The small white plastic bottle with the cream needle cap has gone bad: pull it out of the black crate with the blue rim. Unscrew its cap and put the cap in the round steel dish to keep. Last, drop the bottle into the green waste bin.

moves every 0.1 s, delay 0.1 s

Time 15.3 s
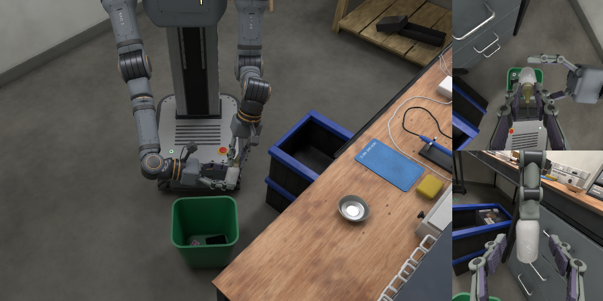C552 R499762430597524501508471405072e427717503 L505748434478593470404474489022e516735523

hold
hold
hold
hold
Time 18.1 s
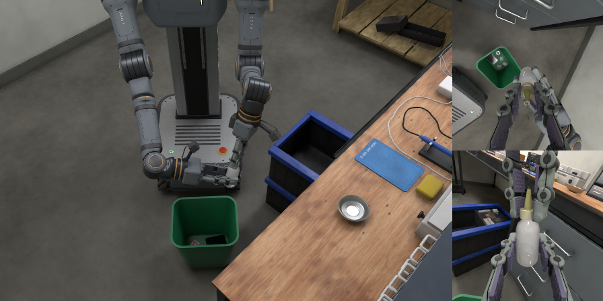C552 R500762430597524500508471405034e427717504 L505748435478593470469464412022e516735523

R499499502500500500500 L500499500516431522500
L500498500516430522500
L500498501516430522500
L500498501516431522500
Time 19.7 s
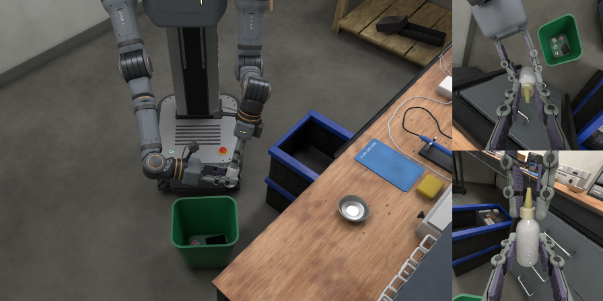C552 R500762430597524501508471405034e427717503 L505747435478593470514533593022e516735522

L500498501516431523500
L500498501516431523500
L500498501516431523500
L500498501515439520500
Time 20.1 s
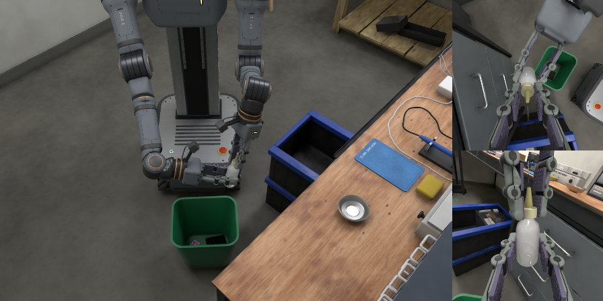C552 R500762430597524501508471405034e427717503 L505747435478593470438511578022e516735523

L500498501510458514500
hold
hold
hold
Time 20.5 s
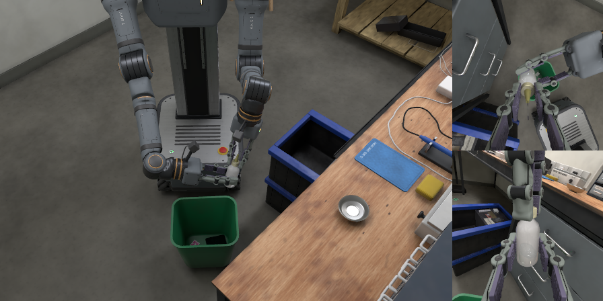C552 R500762430597524501508471405034e427717503 L505747435477593470407489535022e517735522

hold
L499499501500500500514
hold
hold
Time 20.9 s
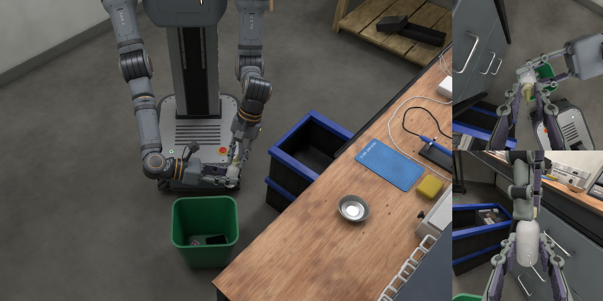C552 R500762430597524501508471405034e427717503 L505747435477593470406488533022e517735523

L500498501
hold
hold
L499499501500501499500
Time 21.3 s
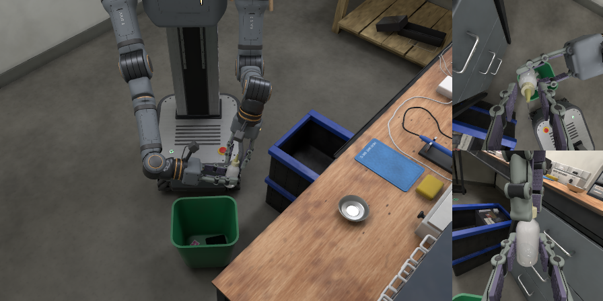C552 R500762430597524501508471405034e427717503 L505747435477593470406488533036e517735522

L499499501496517494500
L499499501491538488500
L500499500486556482500
L500499500484565479500
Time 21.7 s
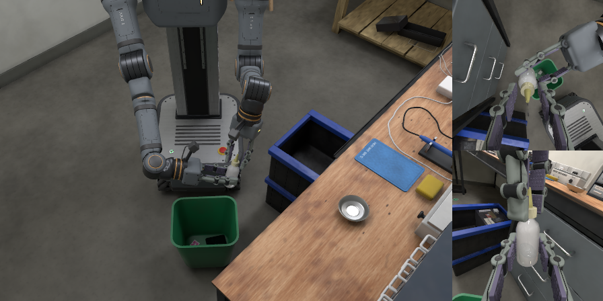C552 R500762430597524501508471405034e427717503 L505747435478593470416497554036e516735522

L500499501483568478500
L499499501483569478500
L499499501483569478500
L500499501483569478500
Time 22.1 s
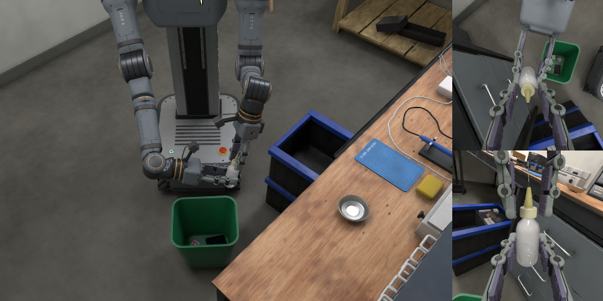C552 R500762430597524501508471405034e427717503 L505747435477593470478525594036e516735522

L500499501483569478500
L500499501483569478500
L499499501483569478500
L499499501483568478500
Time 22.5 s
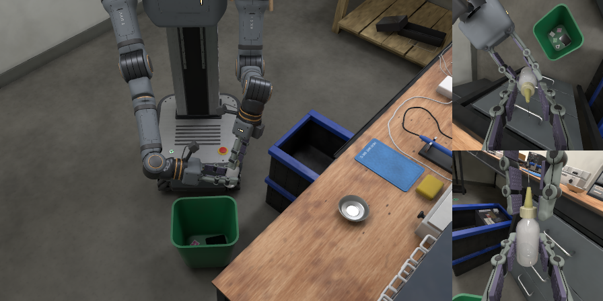C552 R500762430597524501508471405034e427717503 L505747435477593470555538575036e517735522

L500499501483568477500
L500499501483569477500
L500499501483569477500
L499499501483569478500
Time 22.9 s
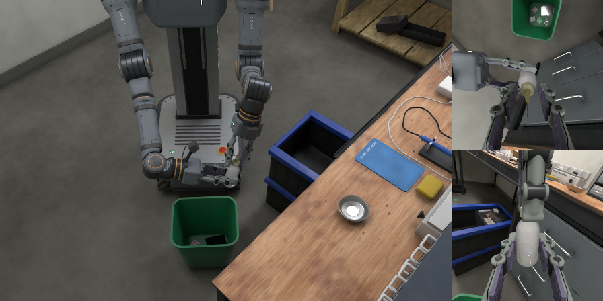C552 R500762430597524501508471405034e427717503 L505747435477593470596526507036e517735522

L499498501483569478500
L499498501483569478500
L500499501483569478500
L500499501483567478500
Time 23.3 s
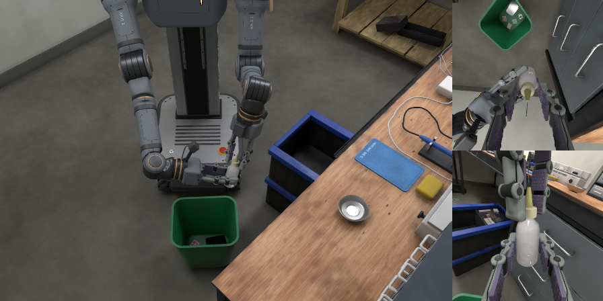C552 R500762430597524501508471405034e427717503 L505747435477593470576498434036e517735522

L500499500487551483500
L500499501492530490500
hold
L499499501
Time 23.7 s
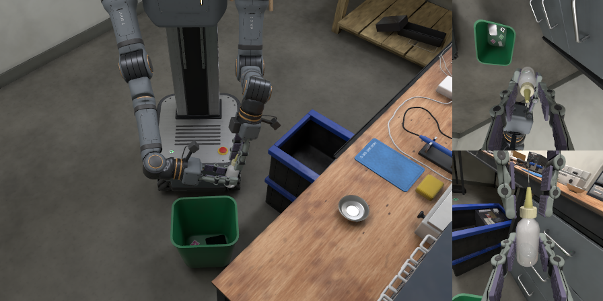C552 R500762430597524501508471405034e427717503 L505747435477593470529477407036e517735522

hold
hold
hold
L500499501500500500464
hold
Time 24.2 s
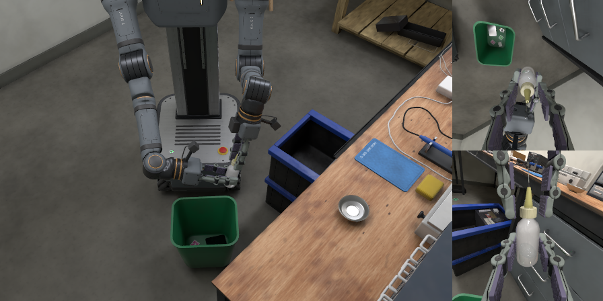C552 R500762430597524501508471405034e427717503 L505747435477593470528477407036e517735522

hold
hold
hold
hold
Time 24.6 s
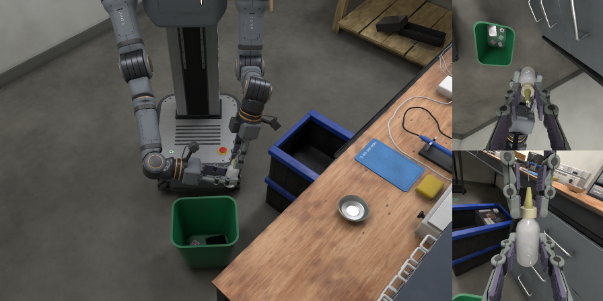C552 R500762430597524501508471405034e427717503 L505747435477593470528477407022e517735522

L500498501500499500500
L500498501504483505500
L500498501509462512500
L499498501514444518500
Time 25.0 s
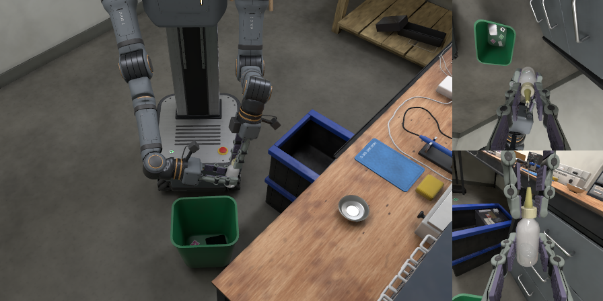C552 R500762430597524501508471405034e427717503 L505747435477593470536479409022e517735522

L499498501516435521500
L499498501517432522500
L500498501517432522500
L500498501517431522500
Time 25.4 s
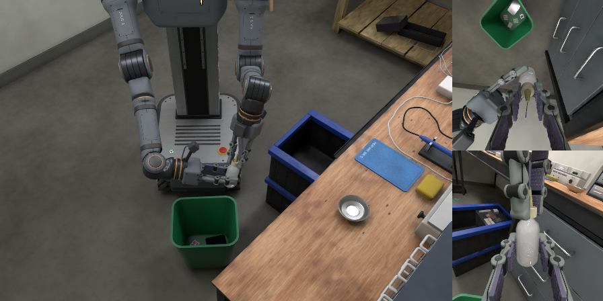C552 R500762430597524501508471405034e427717503 L505747435477593470589507454022e517735522

L500498501517431522500
L500498501517431523500
L500498501517431523500
L500498501517432522500
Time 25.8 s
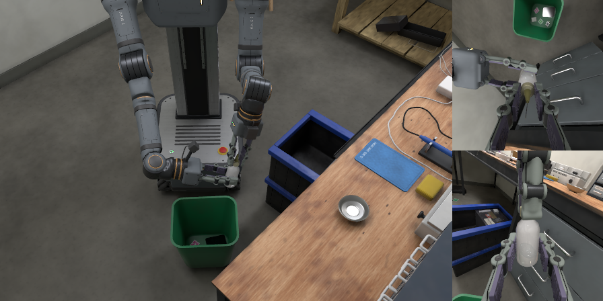C552 R500762430597524501508471405034e427717503 L505747435477593470590532531022e517735522

L500497501517432522500
L500497501517431522500
L500497501517431522500
L500497501517431522500
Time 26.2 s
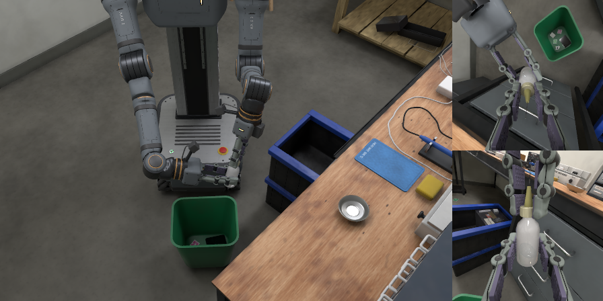C552 R500762430597524501508471405034e427717503 L505747435477593470533536587022e517735522

L500497501516431522500
L500497501516431522500
L500497501516431523500
L500497501517431523500
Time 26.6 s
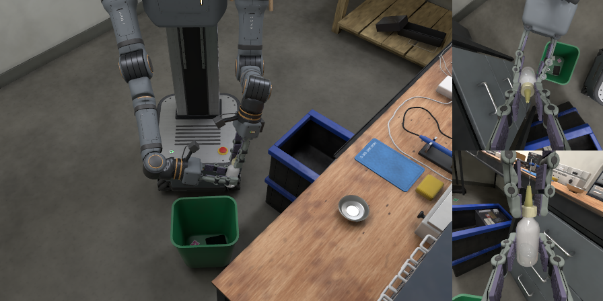C552 R500761430597524501508471405034e427717503 L505747435478593470455518587022e516735522

L500497501516433522500
L500497501513449517500
L500498501507469510500
hold
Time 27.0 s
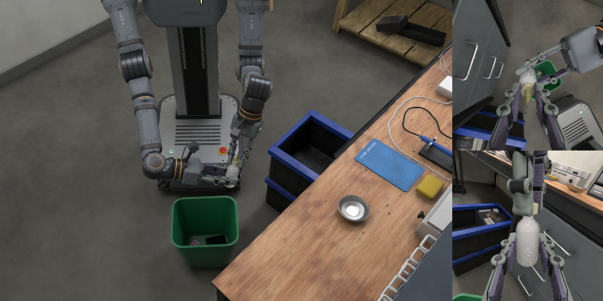C552 R500762430597524501508471405034e427717503 L505746435477593470409490539022e517735522

hold
hold
hold
L501493503
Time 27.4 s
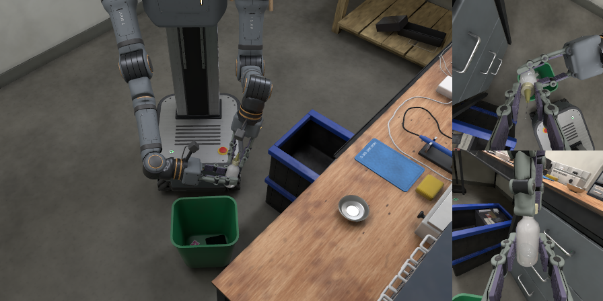C552 R500762430597524501508471405034e427717503 L505746435477593469406488533022e517735522

L502487505499501500500
L503483506496502499500
R498499502 L505483505492504498500
R492504503501499503500 L512479500489505496500
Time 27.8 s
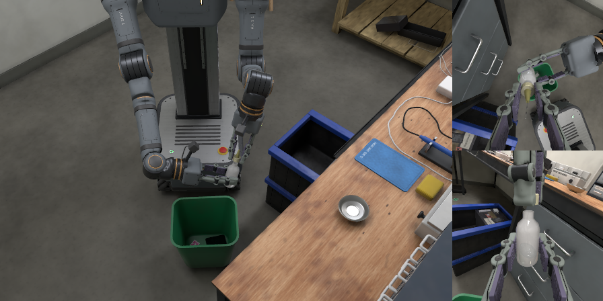C552 R500762430597524501508471405034e427717503 L506743436477592468407489534022e518735522

R485510505502498507500 L523474494488505494500
R477516508503497511500 L537472483491503493500
R472520510504497514500 L549474473494500493500
R469522511505497516500 L557479465496496494500
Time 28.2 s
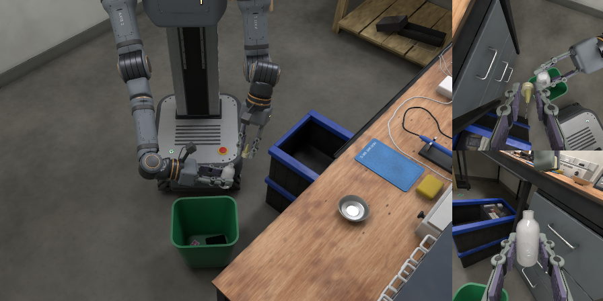C552 R495765431595531503512474404034e426718504 L514735433481589458408499540022e523735522

R468522512505497517500 L561483462496494496500
R468521514505497517500 L562485462496492497500
R469520514504497516500 L564487463496491499500
R469520515504497516500 L565488464495489500500
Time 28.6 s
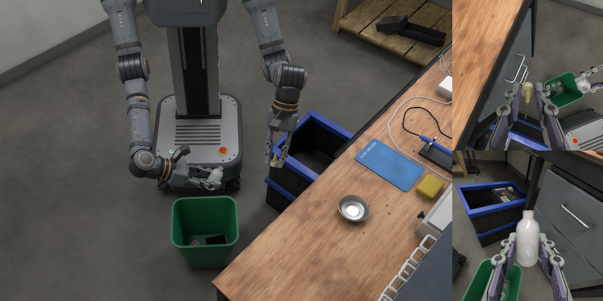C552 R485773435587548508519482404034e423723507 L533730421488588455406504534022e538726515

R470520515505497517500 L566490465495488501500
R471519517505497517500 L566490466494487501500
R473518518504498517500 L566490468494486502500
R476517518503498516500 L566490470493485503500
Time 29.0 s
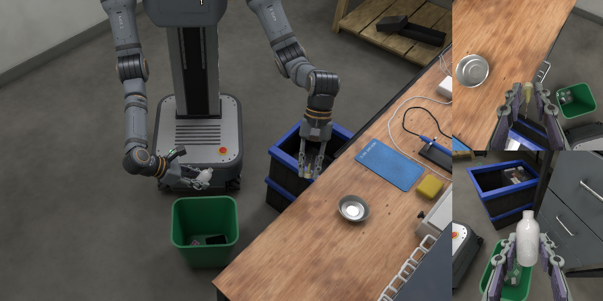C552 R476780440577563514525491403034e422726510 L554727409492586449402504522022e548717510

R480515517503498515500 L565491472492484503500
R485512515503499513500 L558492476493485503500
R489508513502499510500 L548493481494488502500
R493505509 L530495489496492501500
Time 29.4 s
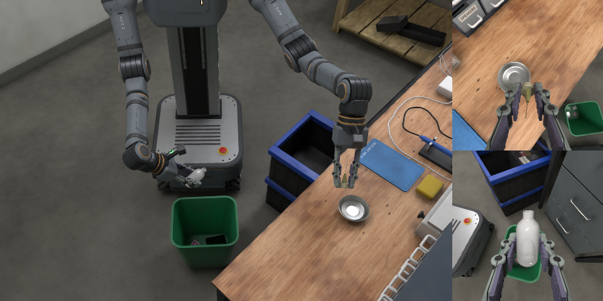C552 R470785445565574517527498404034e422729515 L575724400497582443400501505022e554707506

R496502506500500503500
R498500502500500501500
hold
hold
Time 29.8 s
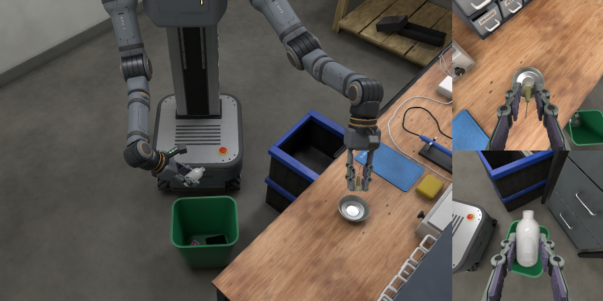C552 R468786446562577517527500404034e423731517 L581724398500580440400500500022e556704505

hold
hold
hold
L498498501
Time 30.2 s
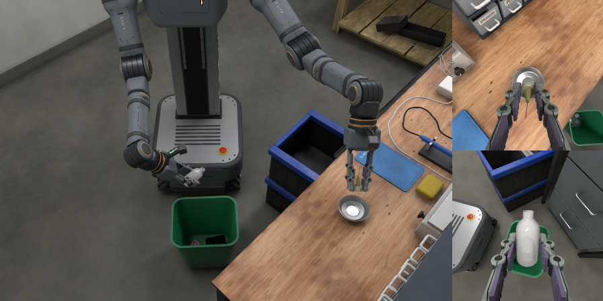C552 R468786446562577517527500404034e423730516 L581724398500580440400500500022e556704505

hold
L498498501
hold
hold
